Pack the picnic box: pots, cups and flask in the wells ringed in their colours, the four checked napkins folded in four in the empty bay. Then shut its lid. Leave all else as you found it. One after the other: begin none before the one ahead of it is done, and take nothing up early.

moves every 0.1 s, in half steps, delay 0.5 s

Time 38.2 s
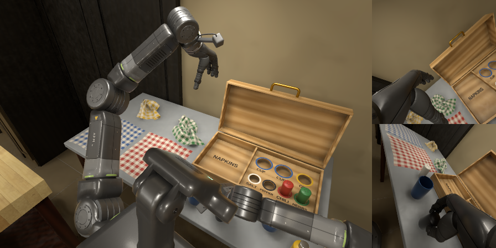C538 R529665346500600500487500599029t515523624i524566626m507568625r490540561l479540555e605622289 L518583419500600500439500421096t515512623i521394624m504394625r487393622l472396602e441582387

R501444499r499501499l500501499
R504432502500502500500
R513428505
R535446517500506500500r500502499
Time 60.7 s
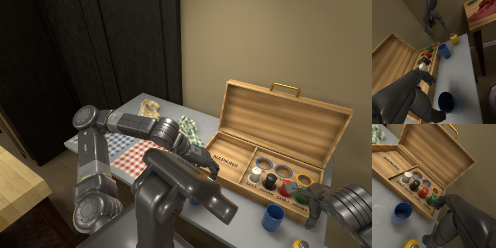C538 R588643331500600500543500590074t515502624i523591626m507591626r490541566l478540559e611620241 L510650365501600501400501497074t515498625i524409625m506408625r490460566l479460559e415614397

L499520499
L500512500
hold
hold
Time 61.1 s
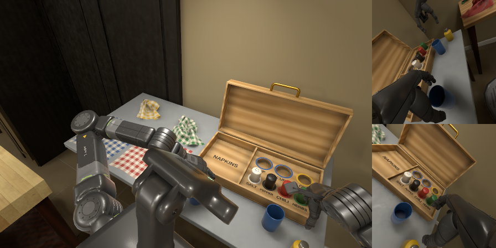C538 R588644331500600500543500590074t515502624i523591626m507591626r490541566l478540559e611620241 L508659364500600500400500500074t515498625i524409625m506408625r490460566l479460559e413619397

hold
hold
hold
L499496499
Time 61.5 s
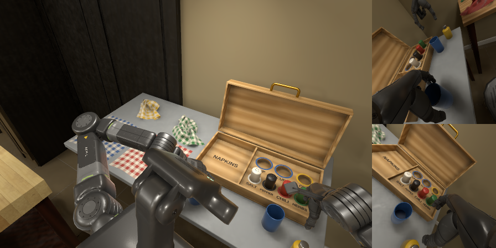C538 R588643331500600500543500590074t515502624i523591626m507591626r490541566l478540559e611620241 L508664364500600500400500500074t515498625i524409625m506408625r490460566l479460559e413621397

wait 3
Lt500496500i500506500m500505500
hold
Lt500496500i500506500m500505500
Lt500496500i500506500m500505500
Lt500496500i500506500m500505500
Lt500496500i500505500m500505500
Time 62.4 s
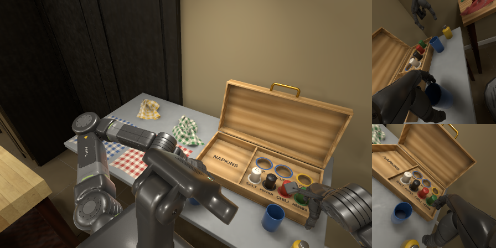C538 R588643331500600500543500590074t515502624i523591626m507591626r490541566l478540559e611620241 L508663364500600500400500500074t515498625i524409625m506408625r490460566l479460559e413621397

Lt500496500i500505500m500505500
Lt500496500i500505500m500505500
Lt500496500i500505500m500505500
Lt500501500i500499500m500505500
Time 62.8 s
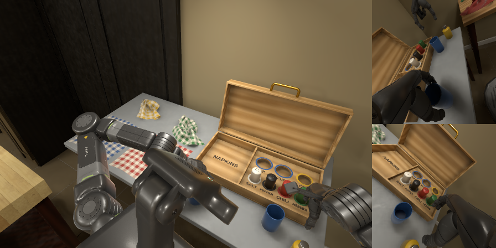C538 R588643331500600500543500590074t515502624i523591626m507591626r490541566l478540559e611620241 L508663364500600500400500500063t515493625i524417625m506414625r490460566l479460559e413621397

Lt501500500i499500500m500501500
Lt501492499i499503499m500502499r500500499
Lt501484498i499507499m500505498r500500497l500500498
Lt501481498i499509499m500507498l501500497
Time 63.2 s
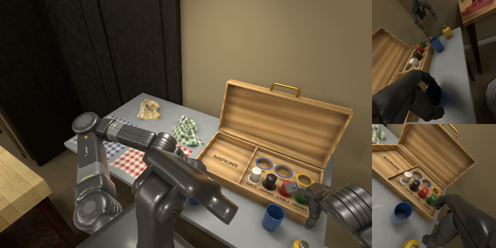C538 R588643331500600500543500590074t515502624i523591626m507591626r490541566l478540559e611620241 L508663364500600500400500500053t515489625i524423625m506421625r490460566l479460559e413621397

Lt500483498m500508498r500500497
Lt500482498i499511499m500509498r500500497l501499498
Lr500500497l500500498
Lr500500497l500500498
